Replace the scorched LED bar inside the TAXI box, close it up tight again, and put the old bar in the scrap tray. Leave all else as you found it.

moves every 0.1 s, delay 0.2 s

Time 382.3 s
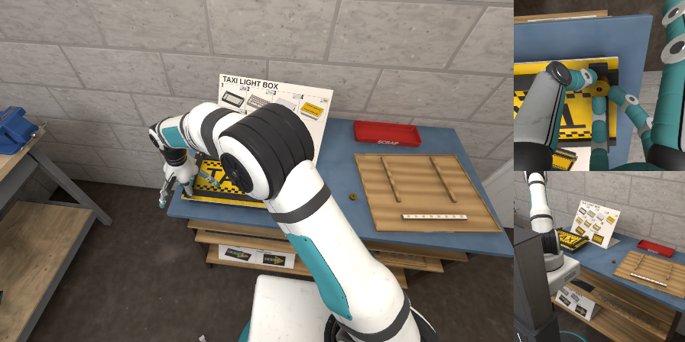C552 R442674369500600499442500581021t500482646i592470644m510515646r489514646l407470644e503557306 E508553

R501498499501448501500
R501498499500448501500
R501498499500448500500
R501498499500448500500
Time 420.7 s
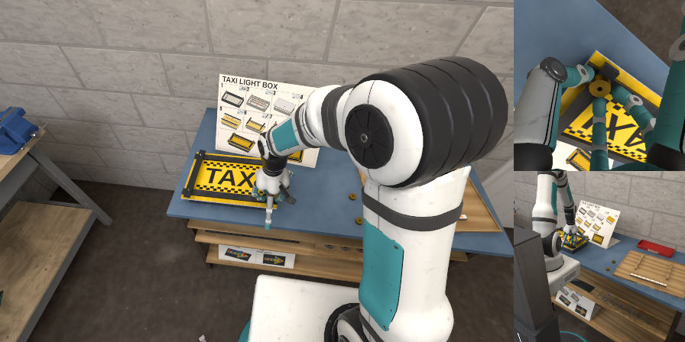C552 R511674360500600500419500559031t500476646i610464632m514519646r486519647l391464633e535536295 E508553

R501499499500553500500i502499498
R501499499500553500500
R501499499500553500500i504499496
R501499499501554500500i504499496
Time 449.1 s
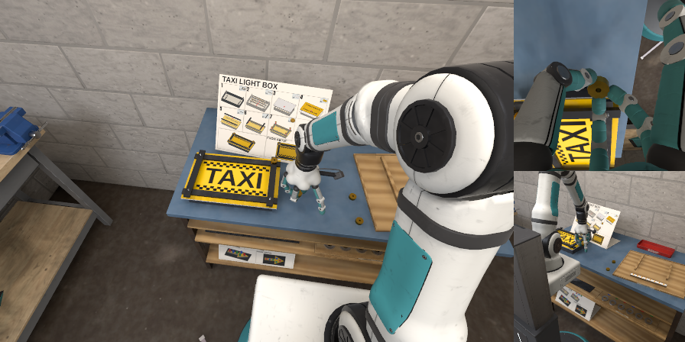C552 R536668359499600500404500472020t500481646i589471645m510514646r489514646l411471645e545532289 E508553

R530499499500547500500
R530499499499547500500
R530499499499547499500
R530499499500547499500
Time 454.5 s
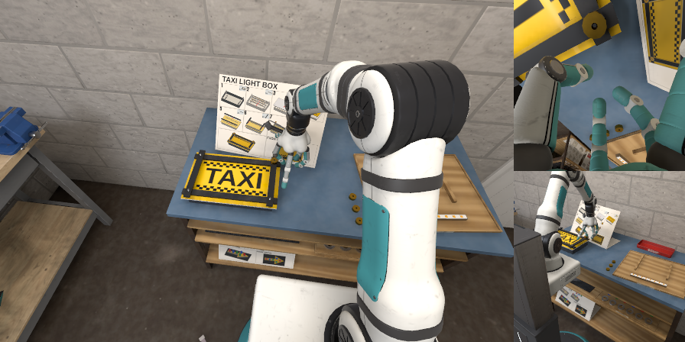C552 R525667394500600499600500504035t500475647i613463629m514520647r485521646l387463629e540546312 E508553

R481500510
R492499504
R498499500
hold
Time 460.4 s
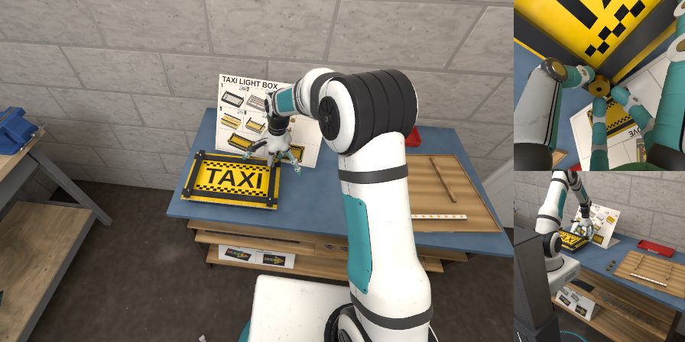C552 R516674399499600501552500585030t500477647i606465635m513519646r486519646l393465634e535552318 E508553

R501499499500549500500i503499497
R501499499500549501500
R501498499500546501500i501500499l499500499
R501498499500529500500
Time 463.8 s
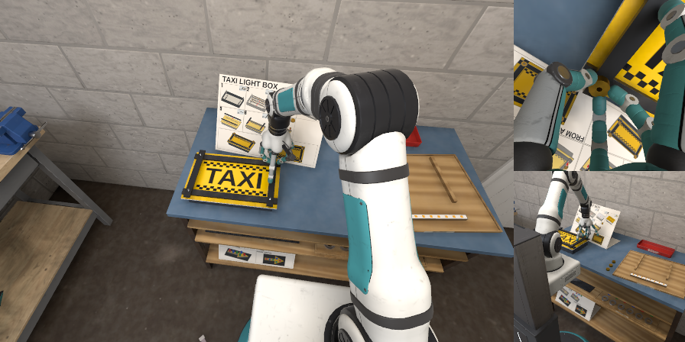C552 R516674399499600500413499549021t500482646i590471645m511515646r489515646l409471645e535551318 E508553

R500500499500540500500m500501500r499501500
R501500499500548500500t500500499m501501500
R501499499500549500500t500498499i502500499m502502500r498502500l499500499
R501499499500549501500t500497500
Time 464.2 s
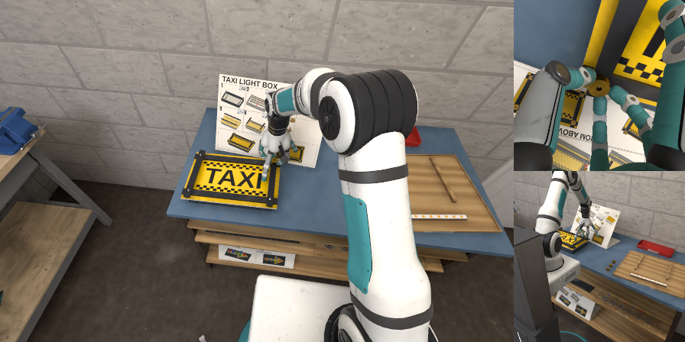C552 R516674399500600500440499580025t500480647i589471645m511516646r488517646l410470646e535552318 E508553

R500499498500549501500t500498500
R501499498500549501500i506498497m501501500l494498497
R501499499500549500500i509497495l491497494
R501499499500550500500t500499500i511496493l488496492
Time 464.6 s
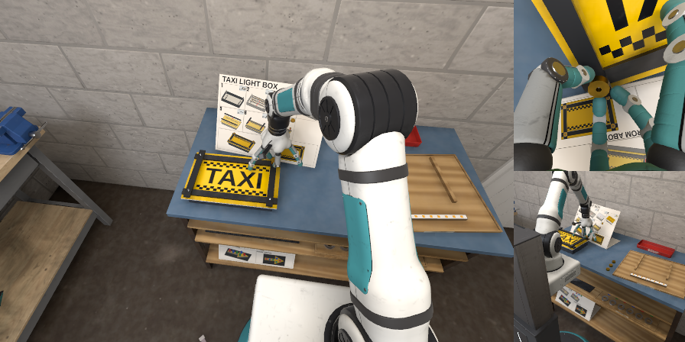C552 R516674399499600501508499600029t500477646i591471644m513518646r487518646l409470645e535551318 E508553

R501499499500549501500i511496493r499501500l489496492
R501498499500549501500i509496493m500501500l488496491
R501498499500549500500i507497495
R500499499500549500500i506498495l495498495
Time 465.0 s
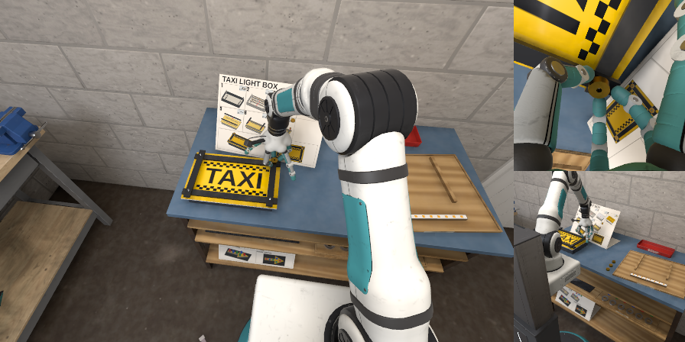C552 R516674399499600501573500569031t500477646i604466636m514519646r486519646l396466636e535551318 E508553

R501499499500546501500i505499496l497499497
R501499499500529501500
R501499498500511500500
Rl499500499
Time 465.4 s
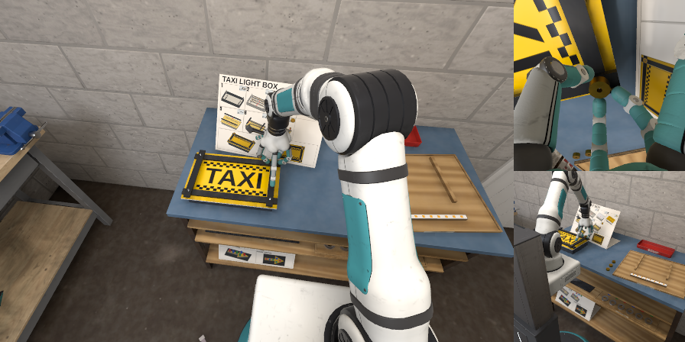C552 R516674399499600501600501508032t500476646i611464630m514519646r486519646l389464630e535552318 E508553

hold
Rm500499500r500499500
R501499499500499500500t500504500m498496500r502497500
R501499499500498500500
R501499499500498500500m497496500r503497500
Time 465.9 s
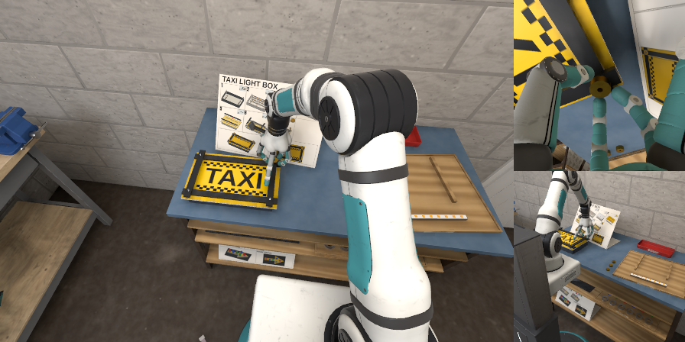C552 R516674399500600501600500504031t500477646i612464630m514519646r486519646l388463629e535552318 E508553

R501499499500496500500t500504501m501500500r503497500
R500499499500490500500m501500500r503496501
R500499499500482500500t500503498i499500500m497496498r502498498l501500501
R501499499500468500500t500507494i495501504m495490495r504494495l503501503
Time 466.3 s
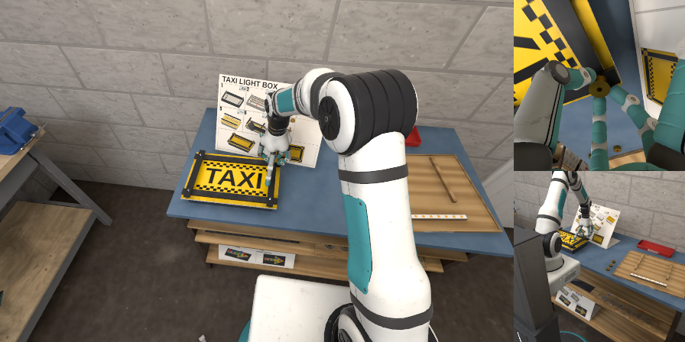C552 R516674399500600500600500509024t500481647i612464630m512517647r489516647l388463629e535552318 E508553

R501499499500455500500t500511492i494502505m494485493r507492493l506502505
R500499499500449500500t500511494i494502505m497484493r507494495l506502505
R499499500501448501500i494502505m501482493l506502505
R499498500501448501500i494502504m501487495r505494496l506502505
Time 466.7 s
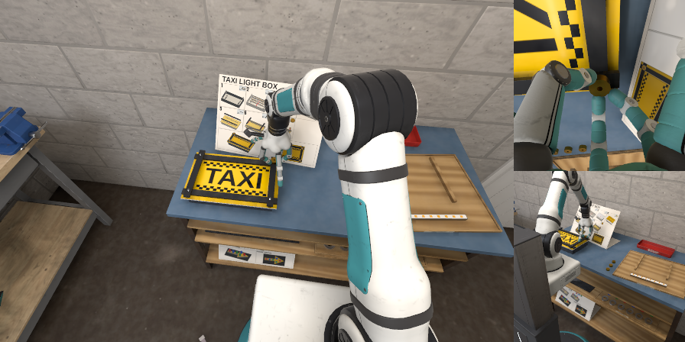C552 R516674399500600500582500558020t500482645i607465633m506518646r489514645l392465633e535552318 E508553

R499498499500448500500i494502504m502487495l506502504
R499498499500448500500t500511494i494502504l506502504
R499498499500448500500i493502504l506502504
R499498499501447500500i493502504l507502504
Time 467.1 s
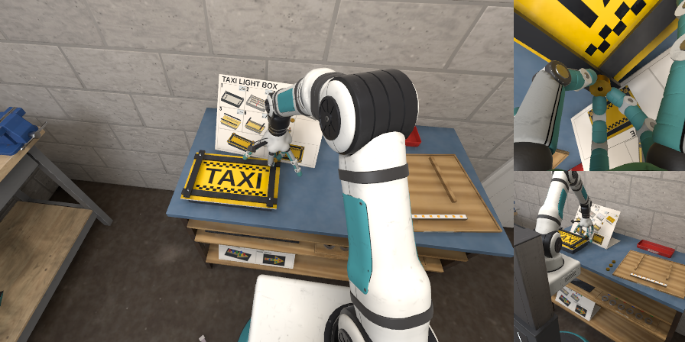C552 R516674399500600500519500598020t500482645i600467639m508517646r490514645l399467638e535552318 E508553

R499498498501447500500i494502504m502487495r504493496l507502504
R499498498500448500500i495502503l507502504
R499498498500448500500
R499498497500457500500
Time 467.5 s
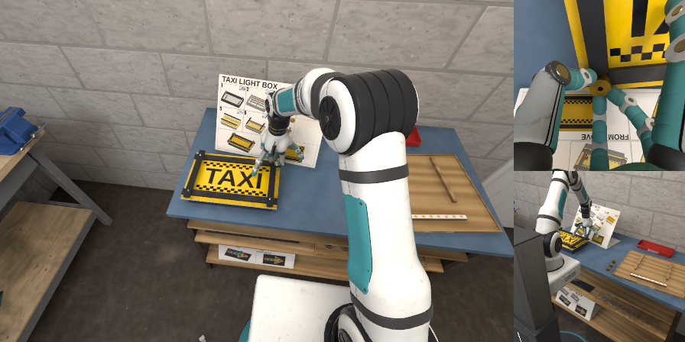C552 R516674399499600501445499583020t500482645i593470643m508516646r490514645l407469643e535552317 E508553

R500498497500478500500
R500499497500494500500i498500501m502487495l501501500
hold
R500498497500500500500
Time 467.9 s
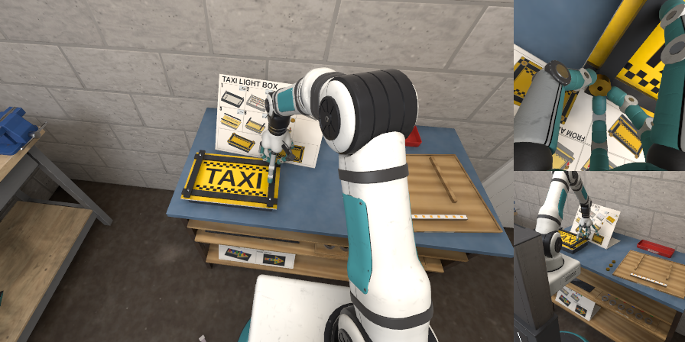C552 R516674399499600501412499548020t500481646i590471645m509516646r490514645l410470645e535552317 E508553

R500498497500501500500t500507497i500501500m499494498r502497499
R500498497500503500500t500501500i501500500m500499500r500499500
R501498498500513500500t500499500m500501500r500501500
R501499498500530500500r500500499
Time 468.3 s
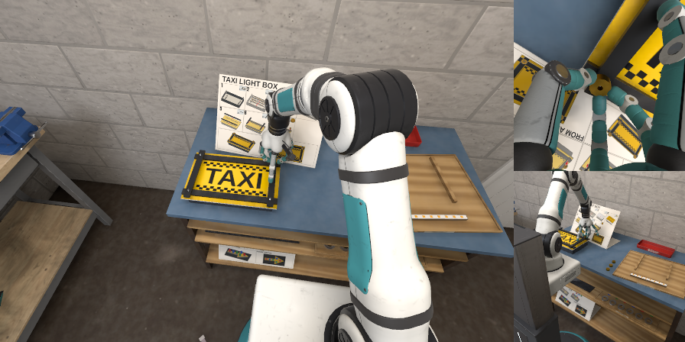C552 R516674399500600501413499549021t500481646i589471645m509516646r490514645l411471645e535551317 E508553

R501499498500544501500t500500499m501500499r499500499
R501499499500549501500t500499499m501501499r499500499
R501499499499549501500t500498500r499500500
R501499499499549500500m501501500r499500499
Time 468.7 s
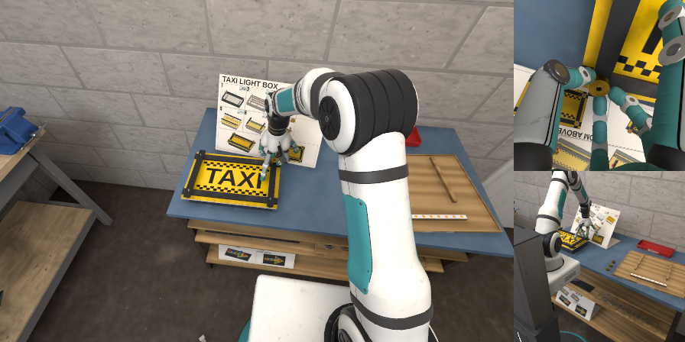C552 R516674399499600501445499584024t500479646i590471645m510517646r489516646l411471645e535551317 E508553

R501499499500550500500t500499500r499500500
R501499499500549500500t500501500
R501498499500549501500t500500501i508497495m502501501r499502501l492497496
R501499499500549501500t500499501i515495490l487496493
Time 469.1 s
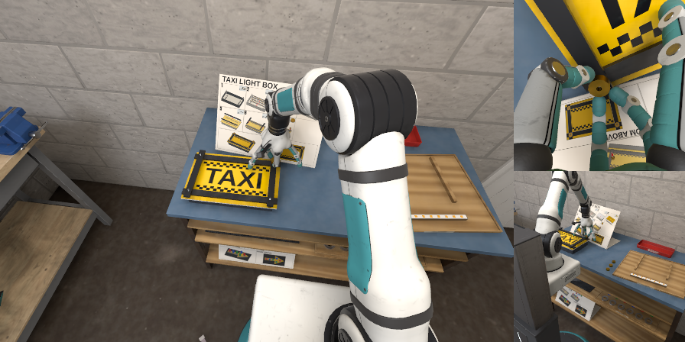C552 R516674399500600501515499599027t500478646i590471645m511518645r488516645l411471645e535552318 E508553

R501499499500549500500i516495489m502501501r499503501l484494490
R501499499500549500500t500499500i513496491r499502501l486495490
R500499499500550501500t500499500i508497494m501501500l489496492
R501499498500550501500i506498495l493498494
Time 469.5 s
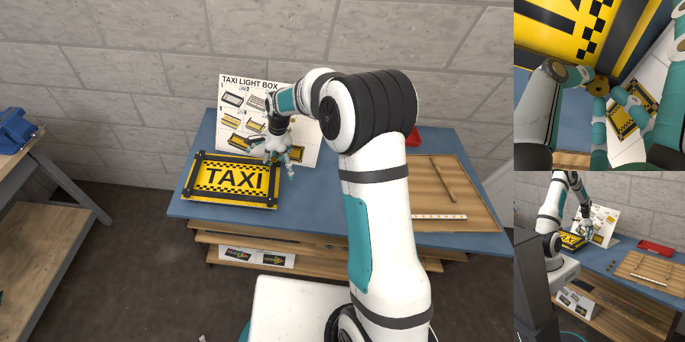C552 R516674399500600500577500564030t500477647i604466636m513519646r487518646l397466637e535552318 E508553

R501499498500540500500
R501498499500520500500l498500498
Rl497499497
R501499499
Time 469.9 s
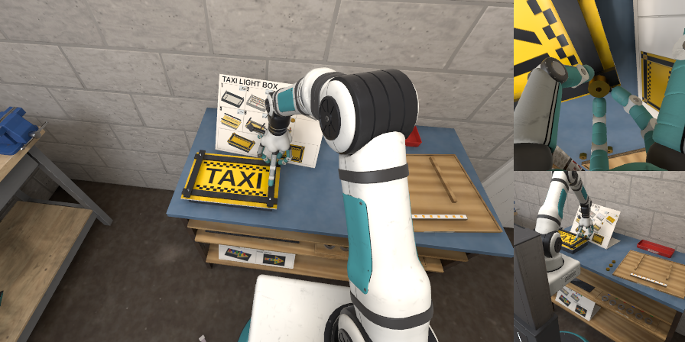C552 R516674399500600501600500506031t500476647i612464630m514519646r486519646l390464632e535552318 E508553

R501499499500500500500
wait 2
Rt500503500m499498500r501498500l499500498
R501499499500499500500t500505500m498496500r502496500
R501499499500498500500t500505500r503496500
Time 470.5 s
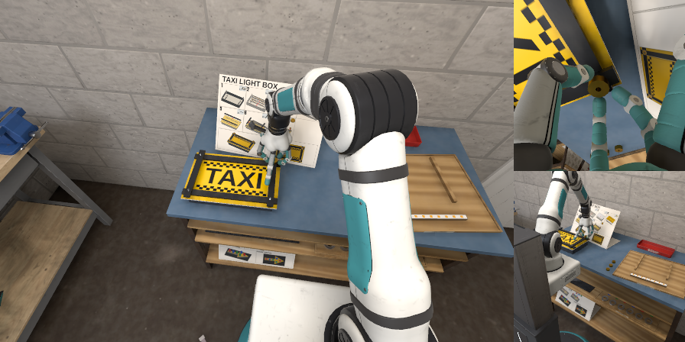C552 R516674399499600500600500505031t500476647i612463630m514519646r486519646l389464631e535552318 E508553

R500499498500496500500t500505500m497496500r503496500l497499497
R500499498501490500500t500501500m499500500r501500500
R501499499501482500500t500505497i499500501m498497498r503496497l497499497
R501499499500467500500t500510494i496501504m496493496r506492495l501500500
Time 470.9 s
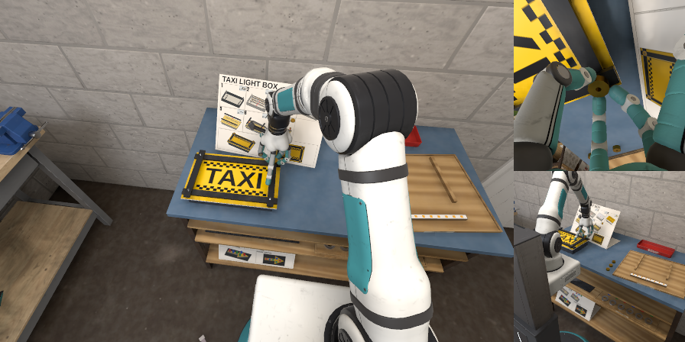C552 R516674399500600500600500509023t500481647i612463630m512516647r488516647l391465633e535551318 E508553

R501499500500454500500t500513492i494502505m494491494r507490493l504501503
R501499499500447500500t500512493i493502506r507491494l505501504
R501498499501446500500i494502505l503501503
R501498499501446500500t500512494i494502505m496492496l502501501
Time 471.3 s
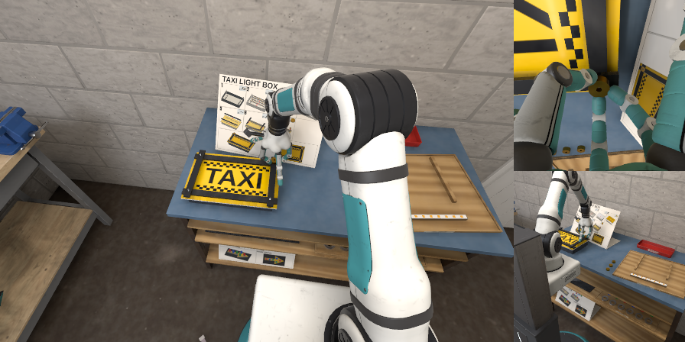C552 R516674399499600500581500559021t500482646i608465634m510515645r488515646l396466637e535552318 E508553

R501498499500446500500i494502504
R501498499500446499500i496501503l503501502
R501498499501446499500i498501502l506502504
R501498499501445500500i497501502
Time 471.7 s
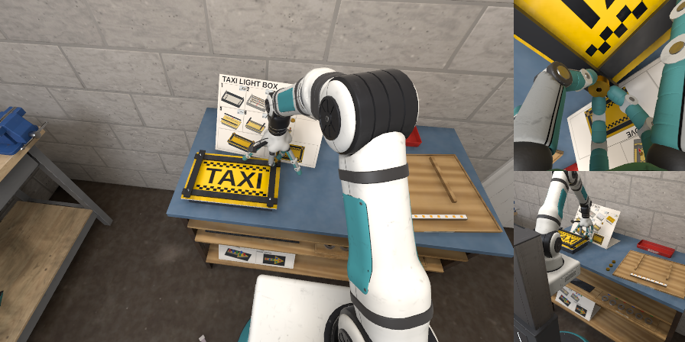C552 R516674399499600500513500599021t500482646i600467640m510515646r489515646l400468639e535552318 E508553

R501498500500445500500i499501501l503501502
R501498500500446500500
R501498499501450500500
R501498499501468500500
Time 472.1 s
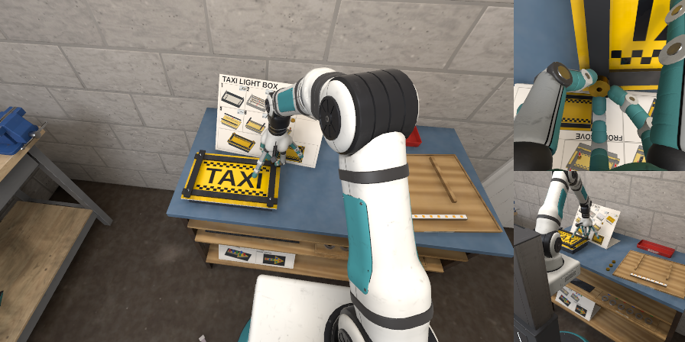C552 R516674399499600500438499578021t500482646i599468641m511515646r489515646l405469643e535552318 E508553

hold
Rt500510495m496492496r505492496
R501498500500500500500t500508496m497494497r504494497
hold
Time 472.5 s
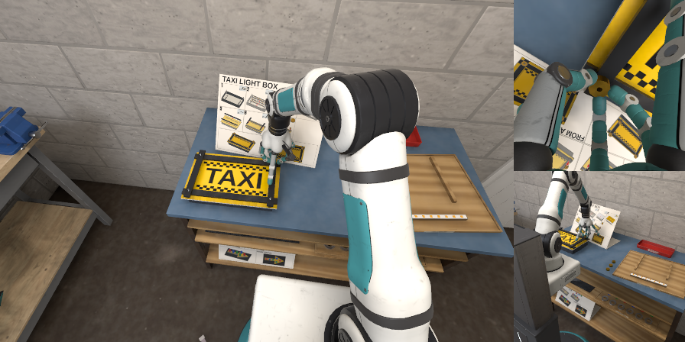C552 R516674399499600501413499549021t500482646i599468641m511515646r489515646l405469643e535551318 E508553

R501499499t500509495r505493496
Rt500508496m497495497r504495497
R500499499500502500500t500503499m499498499r501498499
R500499499500507500500t500499500m500501500r499500500
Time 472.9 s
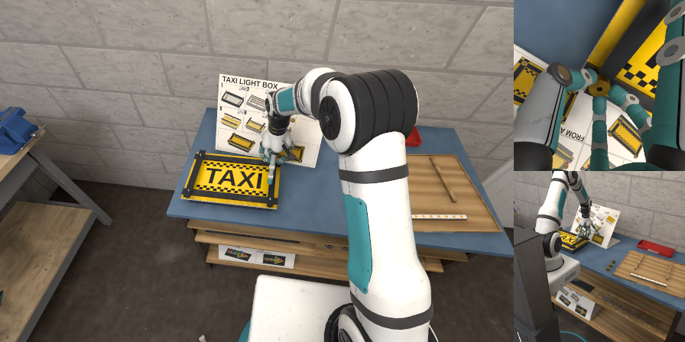C552 R516674399499600500413499549021t500482646i599468641m511515646r489515646l405469643e535552318 E508553

R500499499500523500500r499501500
R501499499500540500500t500499500m501501500
R501500498500548500500m501501500r499501500
R501499498500549501500t500498499m502503500r498503500
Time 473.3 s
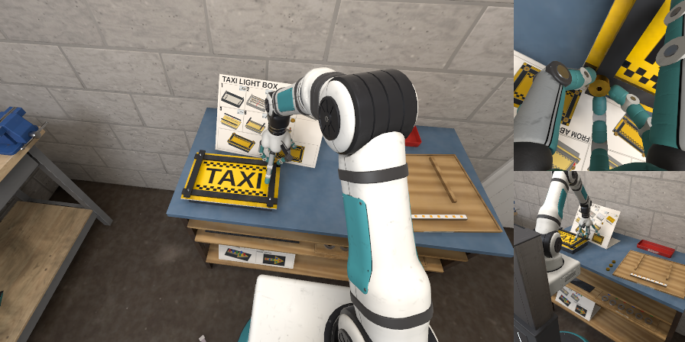C552 R516674399500600500427499568024t500479647i599468641m512516646r489516646l405469643e535552318 E508553

R501499499500549501500m501502500
R501499499500549500500
R501499499500549500500t500498500i506498495l492497494
R500499499500549501500i505498496m501501500l490497493
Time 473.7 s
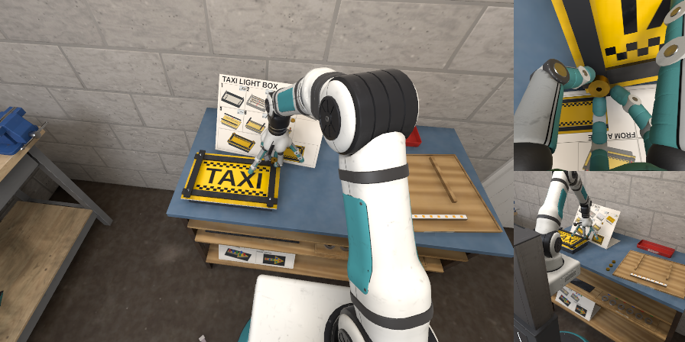C552 R516674399499600501491499600029t500478646i599468641m513518646r487518646l405469643e535552318 E508553

R501499499500549501500i510496492l490497492
R501499498500549500500i510496492l490497492
R501499498500549500500i507498494l492497493
R501499499500549501500i504499496l494498495
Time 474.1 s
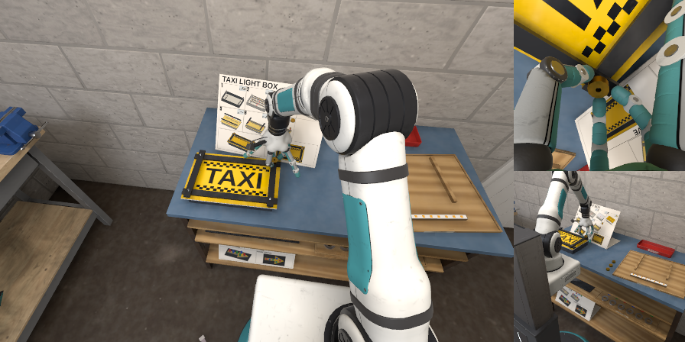C552 R516674399500600501559500580031t500476646i604466637m514519646r487519646l395466636e535552318 E508553

R501498499500549501500i504499496r499500500
R501498499500546500500i504499496
R500499499500529500500
hold
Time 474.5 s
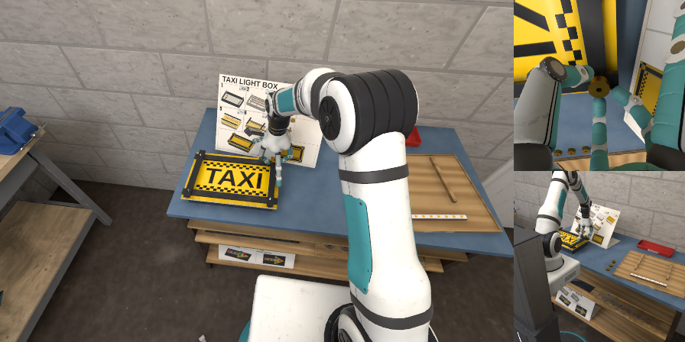C552 R516674399500600501598500521032t500476646i607465634m514519646r486519646l388464629e535551317 E508553

R501499499
hold
Rt500501500i506498494m499499500r501499500
Rt500504500m497497500r503497500
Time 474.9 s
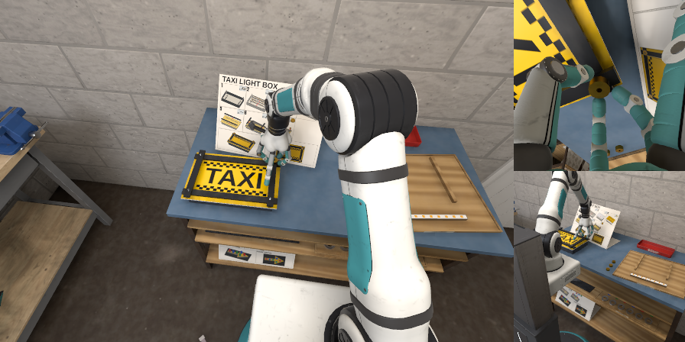C552 R516674399500600501600500504032t500476646i607465635m514519646r486519646l387463629e535552318 E508553

R501499499500499500500
R501499499500498500500t500504500m497496500r503496500
R501499499500496500500t500504500m497496500r503496500
R500499499500490500500t500502499m499499499r501498499
R500499498500482500500t500506496i502499498m497496496r504495496l504501503
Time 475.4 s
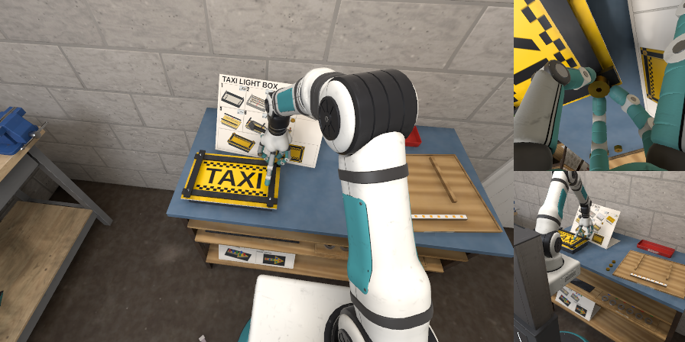C552 R516674399500600501600500506024t500480646i608465633m511516647r488516647l387463629e535552318 E508553

R501499498500467500500t500510494i499500501m495492495r507492494l506502505
R501499499500453500500t500511494i496501503m495491494r507492494l506502505
R501498499501447500500i495502504m495491495l506502505
R501498499501446500500i495502504l506502505
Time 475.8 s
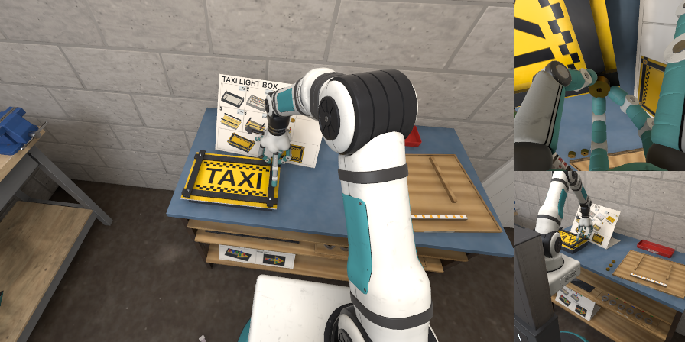C552 R516674399500600500591500542021t500482645i607465635m510515646r489515646l392465633e535552318 E508553

R501498499500446500500i494502504l506502504
R500498499500446500500l506502504
R500498499500445500500l506502504
R501498499501445500500i496501502l507502504
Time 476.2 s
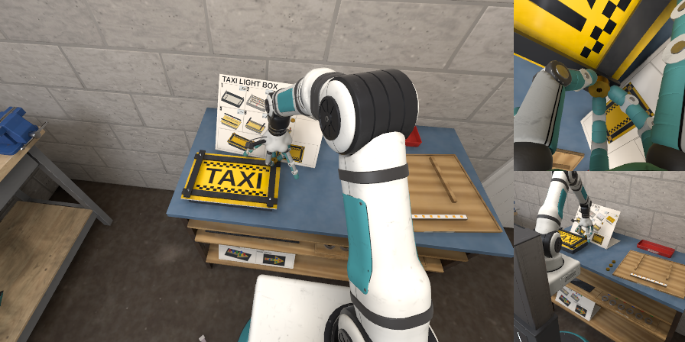C552 R516674399499600500533500594021t500482645i600468640m510515645r489515646l399467639e535552318 E508553

R501498499501446500500i495502503l507502504
R501498499501446499500
R501498499500445499500i496501502l505502502
R500498499500449500500
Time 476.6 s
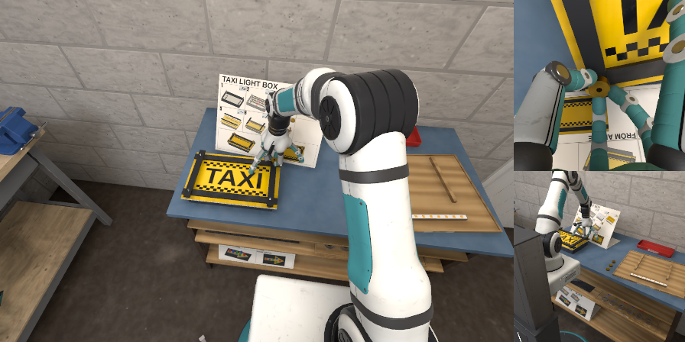C552 R516674399499600501455499589021t500482645i595469642m510515645r489515646l407469643e535551317 E508553

R501498499500468500500
Ri497501501
hold
hold
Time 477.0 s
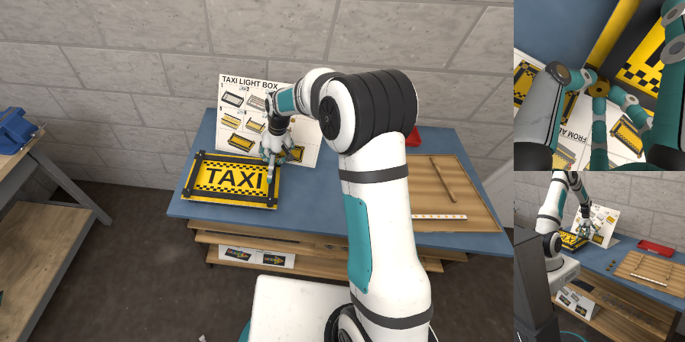C552 R516674399500600500413500549021t500482645i592470644m511515646r489515646l411471645e535552318 E508553

R501498499501502500500t500505498m497496498r503496498
R501498499500507500500t500499500i502499499m499500500r500499500
R501498499500523501500m500501500r499500500
R501499499500539501500r500500499
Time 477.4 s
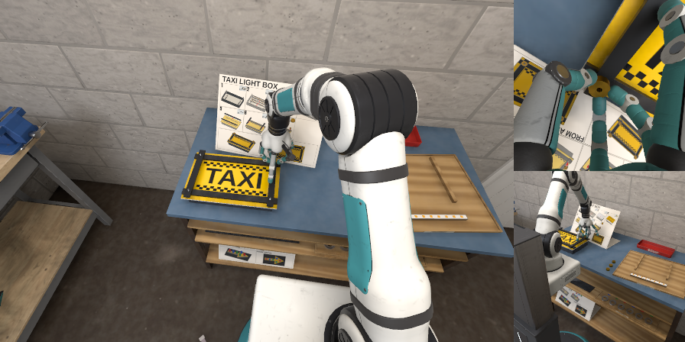C552 R516674399500600501414500551021t500481646i589471645m511515646r489515646l411471645e535552318 E508553

R501499498500547500500t500500499m501501499r499501499
R501499498500549500500t500499500i502500499r499502500l498499499
R501499499500549500500t500498500m501502500r498502500
R501499499500549501500i501500500m501501500
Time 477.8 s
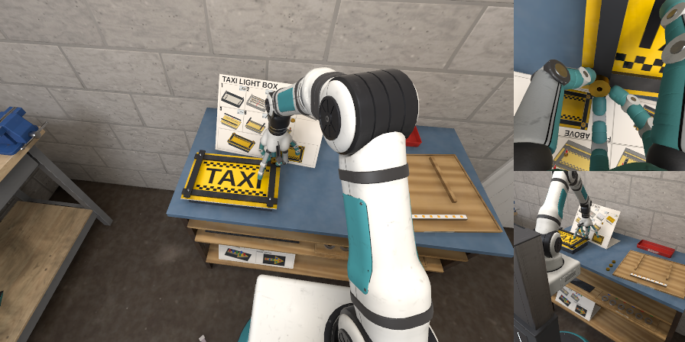C552 R516674399500600501455499589025t500480646i591470644m512517646r488516646l411471645e535551317 E508553

R501499499500549501500
R501499499500550501500t500499500i510497494m501501500l490497495
R501499499500549500500i513496492m501501501r500501501l485495491
R501499499500549500500t500499501i513496491m501501501
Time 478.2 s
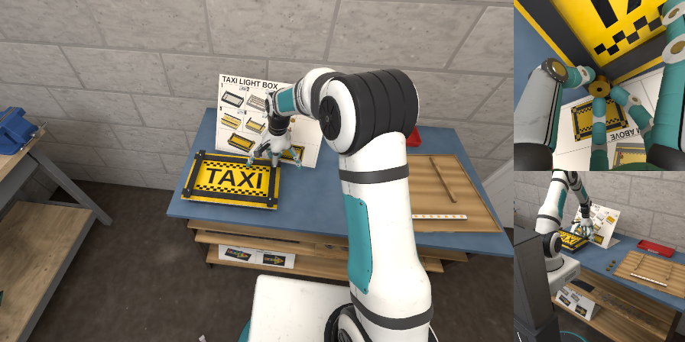C552 R516674399500600501526499597028t500478646i593470643m513518645r487518646l409470644e535551317 E508553

R501499499500549501500t500499501i511496491m501501501r500501501l488496491
R501499498500549501500i508497493l491497493
R501498498500549501500t500499500
R500498499500546500500l497499497
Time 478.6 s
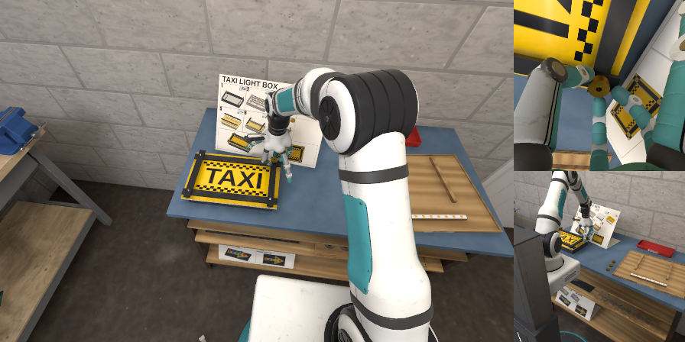C552 R516674399499600501584500555031t500477647i609465633m514519646r486519647l392465633e535551317 E508553

R501499499500529500500
Ri501500499
R501499499l497499497
R500498499500500500500
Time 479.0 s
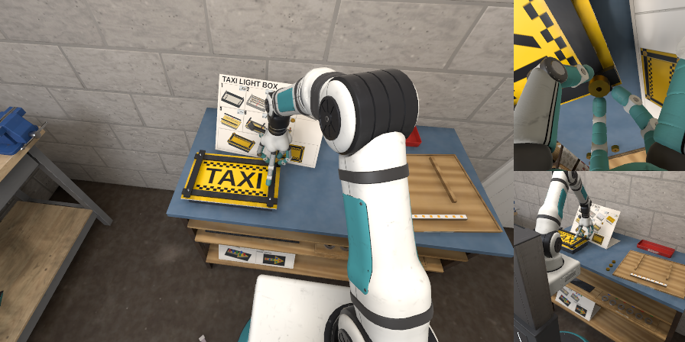C552 R516674399500600501600500505032t500476647i612464630m514519647r486519647l390464631e535551317 E508553

hold
R501499499
hold
hold
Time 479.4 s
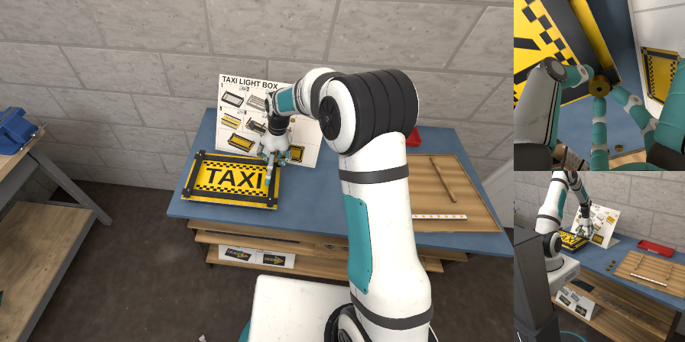C552 R516674399500600501600500505032t500476646i613463629m514519647r486519647l388463630e535551317 E508553

Rt500503500m498497500r502497500l499500499
R501499499500499500500t500505500m497496500r503495500
R501499499500498500500t500505500m497496500r503495500
R501499499500496500500t500505500m497496500r503496500
R501499498500490500500t500502498m499498498r502498498
R501499498500482500500t500507495i496501504m496495496r504494495l501500500
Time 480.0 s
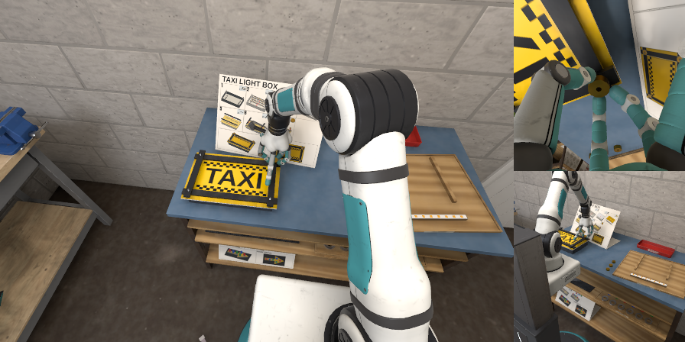C552 R516674399500600501600500507023t500480647i613463629m511516647r489515647l389464631e535552318 E508553

R500499499500467500500t500512493i494502505m494491494r507491493l504501503
R500498499500453500500i494502505l506502505
R501498499501447500500i494502505l505502504
R501498499501446500500i494502505l503501502
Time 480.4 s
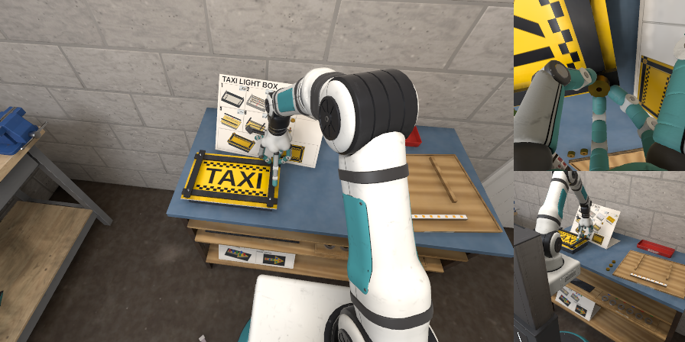C552 R516674399500600500590500543021t500481646i608465633m511515646r489514646l395466636e535552318 E508553

R501498499500446500500i494502504l501500501
R501498499500446500500i494502504
R501498498500446500500i494502504l499500499
R501498498500446500500i493502504
